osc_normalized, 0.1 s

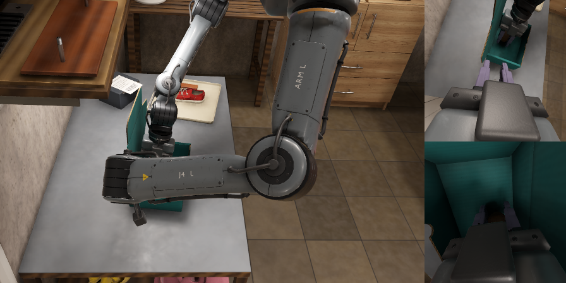R 327 3 34, 16 24 -96, 98 -11 14, 38. L 369 187 213, -1 -72 -70, -100 0 2, 26. Base. Camera 314 908 964, -13 -74 -66, -99 11 8

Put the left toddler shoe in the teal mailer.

[0.000, 0.000, 0.000, 0.007, -0.002, 0.000, -0.13, 0.001, 0.003, 0.000, 0.000, 0.000, 0.000, 0.45, 0.000, 0.000, 0.000]
